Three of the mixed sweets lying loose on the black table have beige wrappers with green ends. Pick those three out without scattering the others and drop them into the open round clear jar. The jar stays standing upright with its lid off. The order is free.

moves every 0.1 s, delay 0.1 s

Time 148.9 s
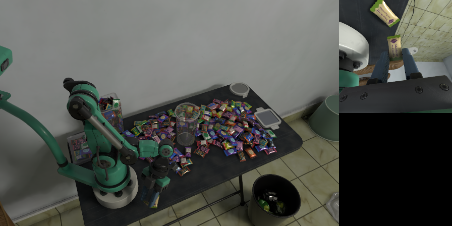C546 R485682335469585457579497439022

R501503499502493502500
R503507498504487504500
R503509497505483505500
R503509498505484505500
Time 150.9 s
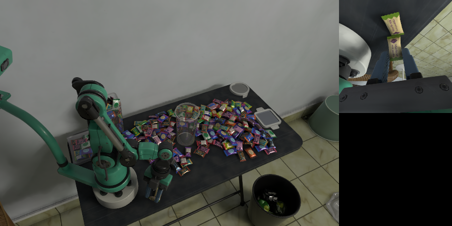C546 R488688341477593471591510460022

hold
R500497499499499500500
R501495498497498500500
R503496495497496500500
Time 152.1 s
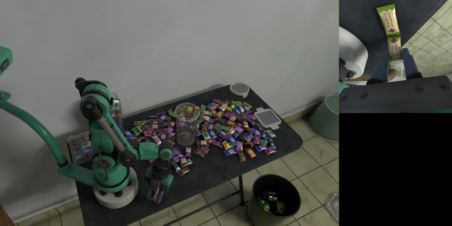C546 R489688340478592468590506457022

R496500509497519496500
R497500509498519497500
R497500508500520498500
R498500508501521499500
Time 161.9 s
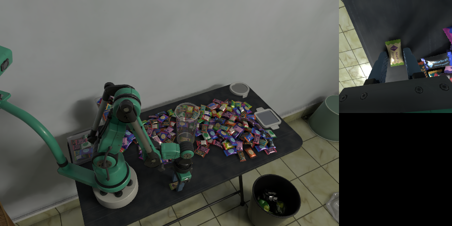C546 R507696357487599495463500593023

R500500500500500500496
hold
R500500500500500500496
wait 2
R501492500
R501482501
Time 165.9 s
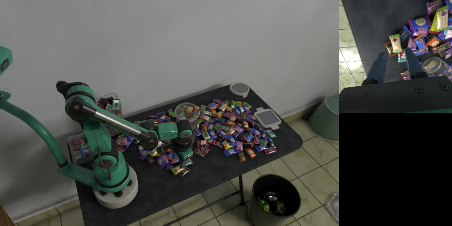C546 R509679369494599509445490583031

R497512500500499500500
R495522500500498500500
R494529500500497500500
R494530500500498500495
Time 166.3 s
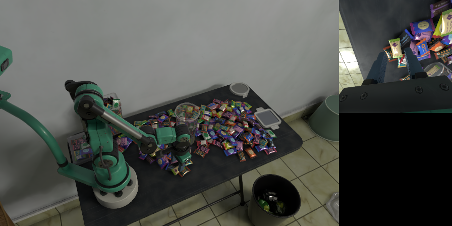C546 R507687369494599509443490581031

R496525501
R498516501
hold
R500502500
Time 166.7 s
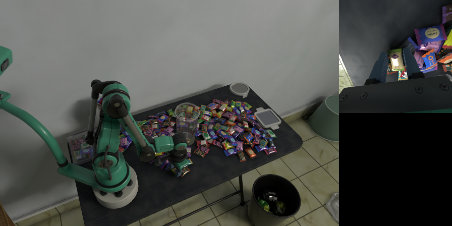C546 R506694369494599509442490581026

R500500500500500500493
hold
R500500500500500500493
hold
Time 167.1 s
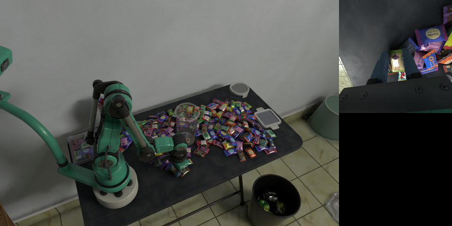C546 R506694369494599509442490581022

hold
hold
R500492500
R501482500
R502469505499503500500
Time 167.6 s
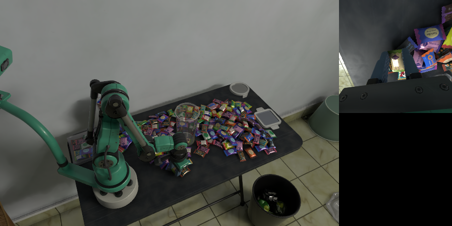C546 R506691369494599508442490581022

R503460510498506500500
R504453517498510499500
R505451521498513499500
R506450525497515499500
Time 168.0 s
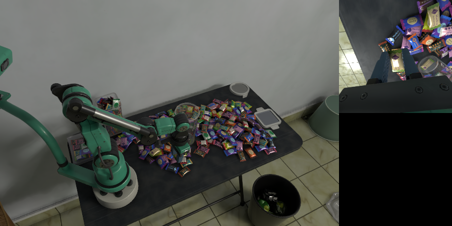C546 R508673375496600506453492588022

R506451527497515499500
R508458532497514499500
R509465539497514499500
R511477546498514498500
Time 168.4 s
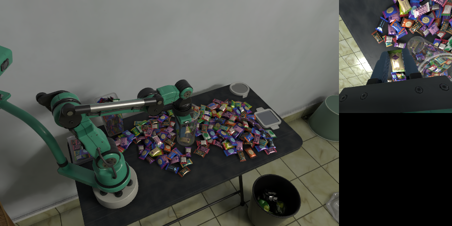C546 R510655388498600502471498596022

R511489549498514498500
R510497542499510499500
R507500530500506499500
R504501516
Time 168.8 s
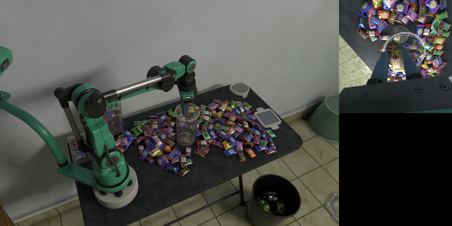C546 R514652404500600500486500599022

R501501506500501500500
hold
R500500500
R500501500
R500506500
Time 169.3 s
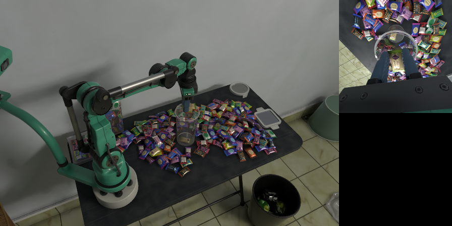C546 R514652406500600500487500599022

R500513500
R500516500
R500515500500500500510
R500510499500500500507
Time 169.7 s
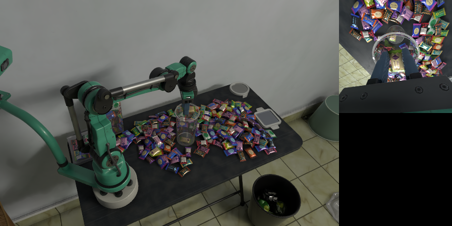C546 R514658406500600500486500599022

hold
R500500500
hold
hold
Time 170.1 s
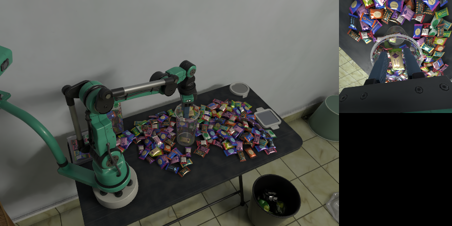C546 R514659406500600500486500599029

hold
hold
hold
hold
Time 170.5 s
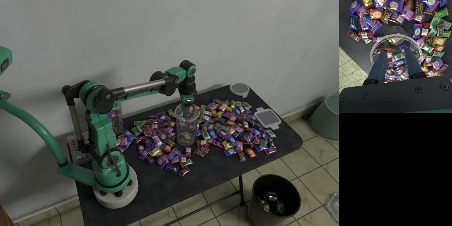C546 R514659406500600500486500599029

hold
hold
R500490499
R499480497500501500500
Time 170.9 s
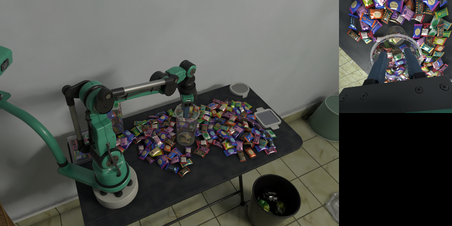C546 R514659406500600500486500599029

R497478486500504501500
R494484474500507502503
R492494464501510502500
R490503458501512502500
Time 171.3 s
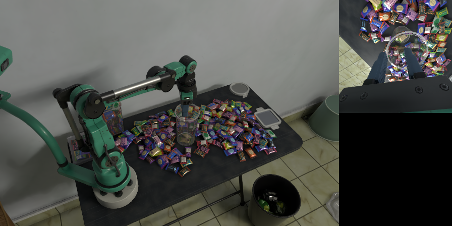C546 R512651397498600501495499600029

R490517458501514503500
R491530462500514504500
R492541467500515504500
R493547472500515504500
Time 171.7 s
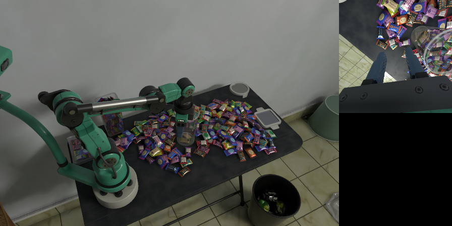C546 R509660382494600503513498599032

R495549478500515504500
R495549481499514504500
R496539485499510503500
R497527490500505501500
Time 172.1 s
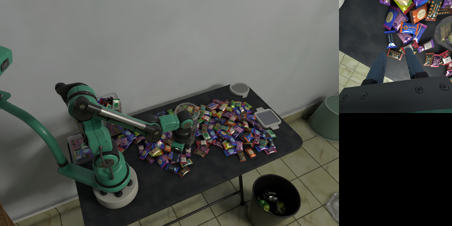C546 R507681373489599504534500594032

R498514495500502500500
R499505498
hold
hold
R500507500
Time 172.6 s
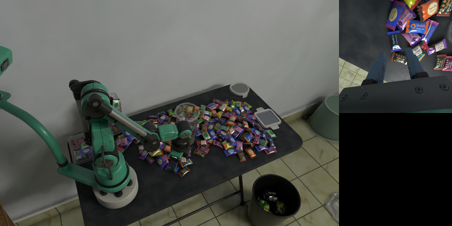C546 R506685371489599504536500593032

R500516500500501500500
R499521500
R498522501500501500500
R498519501
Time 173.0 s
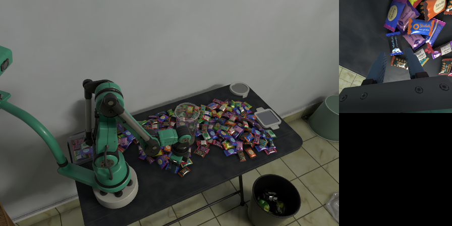C546 R506691371489599505536500593032

R498513501
R499507500
hold
hold
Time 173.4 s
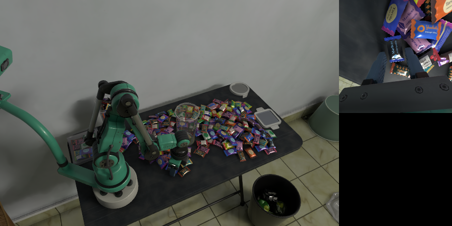C546 R505696371489599505537500593032

R500500500500500501496
hold
hold
R500500500500500499496
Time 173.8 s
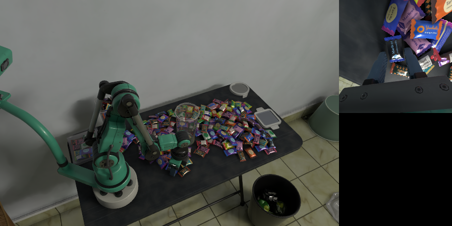C546 R505696371488599505537500593028

R500500500500500499496
R500500500500500500496
hold
R500500500500500500496
R500499500500501500500
R500498500500503500500
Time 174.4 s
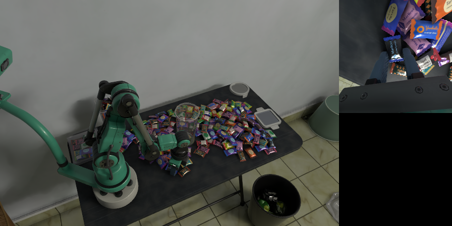C546 R505696371489599505537500593025

R500498500500506501500
R500498499501511502500
R500498499501515502500
R500499499501518502500
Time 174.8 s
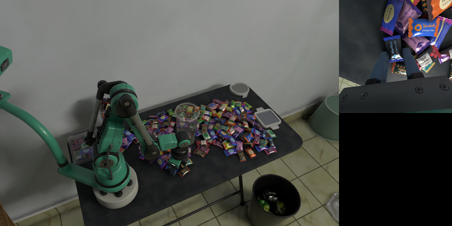C546 R505695371488599506545500590025

R501500499501518502500
R501501499501516501500
R500501499501512501500
R500501500501507501500
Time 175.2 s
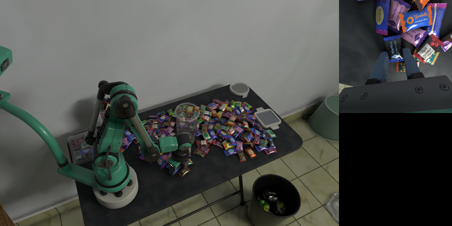C546 R506695371487599510565500576025

R500501500501502500510
R500501500500500500506
hold
hold
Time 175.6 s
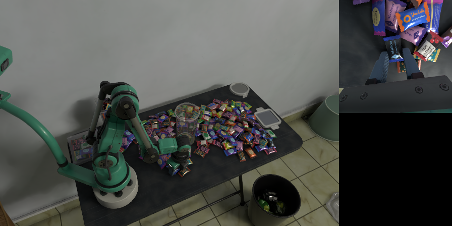C546 R506696371488598512569500572025

hold
hold
hold
hold
R500491500
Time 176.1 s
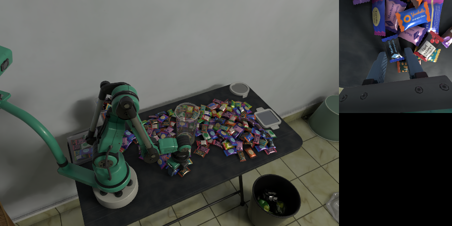C546 R506696371487598512569500572031

R500483500500499500500
R500476500500491498500
R499474501500482497500
R495477504500474496500
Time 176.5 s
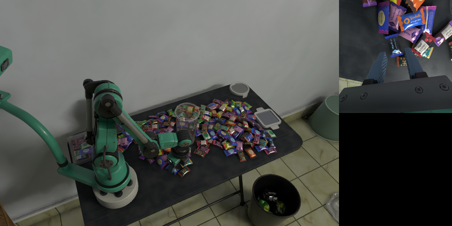C546 R506688371488599511563499577031

R491482509500469496500
R488489512500467496500
R486494514500467496500
R485497515500467497500
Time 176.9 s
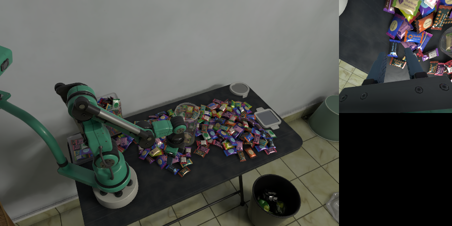C546 R502682374490599506524497597031

R485497515500466497500
R485497514499466498500
R485496515499466498500
R485496515499467499500
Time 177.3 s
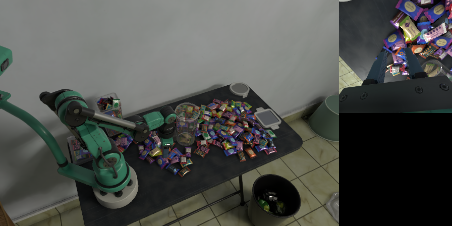C546 R494680381493600500470498595031

R485497515499468499500
R485497514499472499500
R487497513499479500500
R492498508499488500500
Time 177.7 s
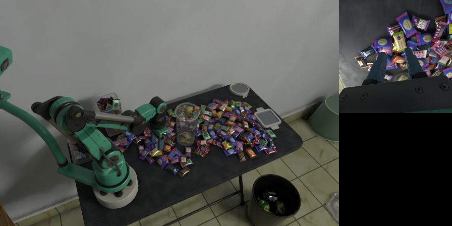C546 R489679386495600496437500578031

hold
hold
hold
R500509500499500502500
R500518500498500503500
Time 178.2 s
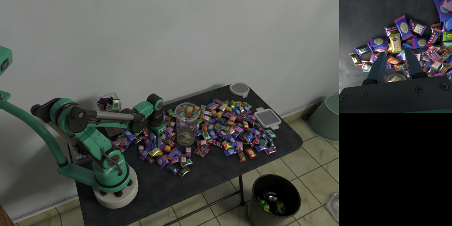C546 R488679388495600495432500574031

R499525499497501504500
R498526498497501504496
R498522499
R498516499
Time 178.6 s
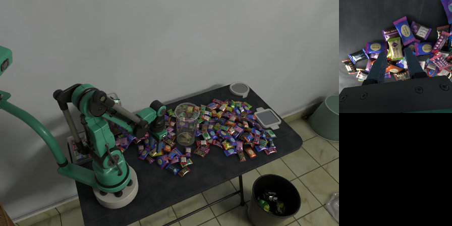C546 R487687388490599491433500574031

R499508499
hold
hold
R500500500500500500493
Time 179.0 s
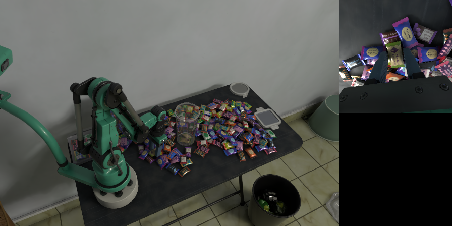C546 R487692387490599491433500574027

hold
R500500500500500500493
hold
hold
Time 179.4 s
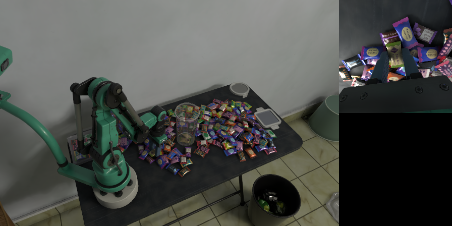C546 R487692387490599491433500574022

R500500500500500500504
hold
hold
hold
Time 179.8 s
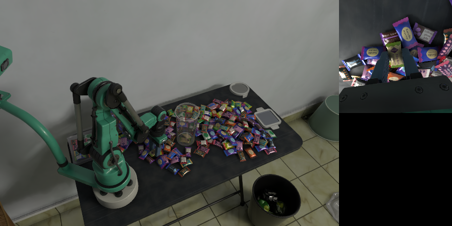C546 R487692387490599491433500574022

hold
hold
hold
hold
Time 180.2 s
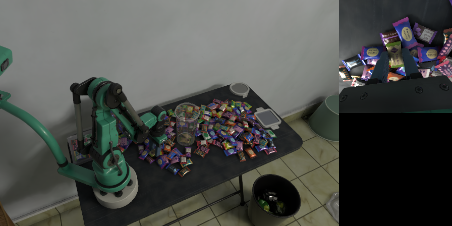C546 R487692387490599491433500574022

R500491500
R502481501
R505470504500500499500
R509461506501500498500
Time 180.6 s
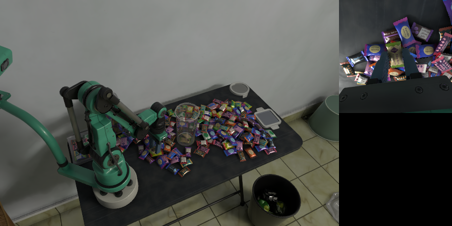C546 R487687387490599491433500574022

R513453509502500497500
R517450510503500497500
R519451512503500497500
R522454514503500497500
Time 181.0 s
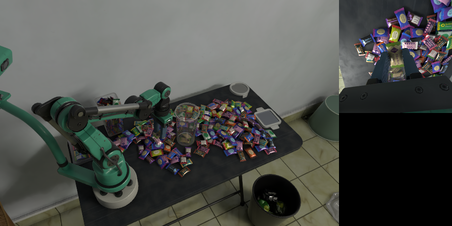C546 R494665392494600494433500574022

R526460517503500497500
R530470519503500497500
R535482522503500497500
R537492523502500497500
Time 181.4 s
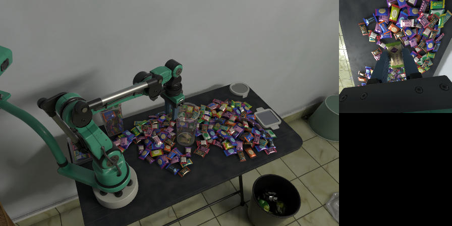C546 R506652400498600498433500574022

R531500520502500498500
R524503515501500498500
R513503508
hold
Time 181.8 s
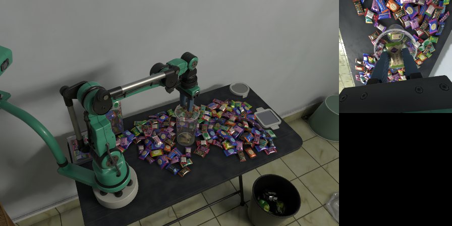C546 R516652406500600500433500574022

hold
hold
R500507500
R500514500
R499517500
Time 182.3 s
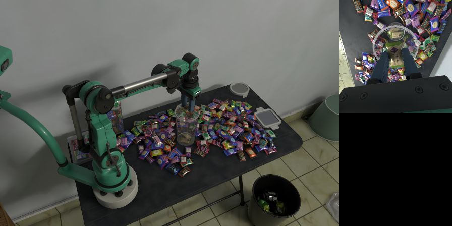C546 R516654406500600500433500574022

R499515500500500500510
R500509500500500500508
R500503500
hold
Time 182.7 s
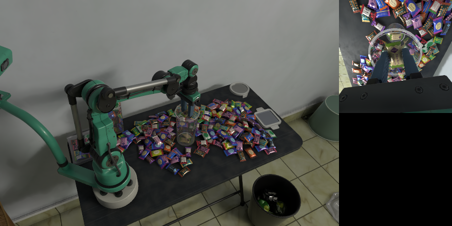C546 R516659406500600500433500574022

hold
hold
hold
hold
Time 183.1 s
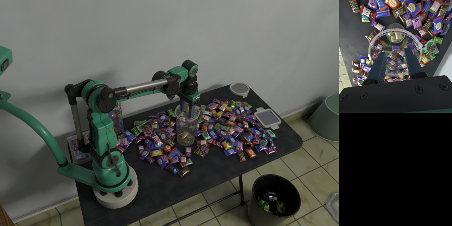C546 R516659406500600500433500574030

hold
R500489500
R500477500
R500463500
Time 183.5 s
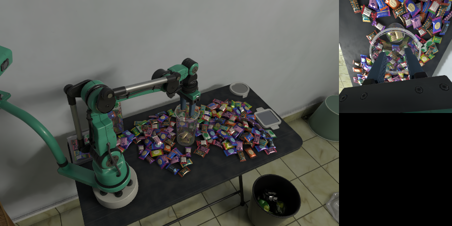C546 R516656406500600500433500574030

R500455500500500500529
R500460500
R500472500
R500485500
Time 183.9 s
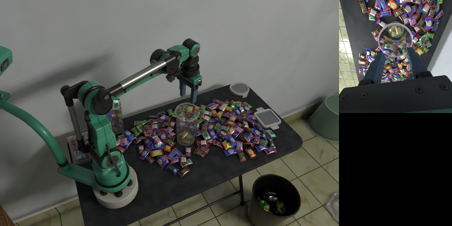C546 R516640406500600500433500574049

hold
R500499500
hold
hold
